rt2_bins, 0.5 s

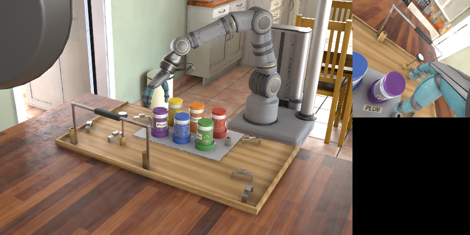R 439 -268 134, -2 -2 -100, 92 -40 -1, 65, tips 13 1 105, 20 78 105, 6 78 105. Base. Camera 1581 474 705, -78 -46 -42, -51 86 2

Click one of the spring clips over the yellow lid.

0 97 66 98 129 126 72 134 128 136 128 128 117 128 128 118 128 128 128 128
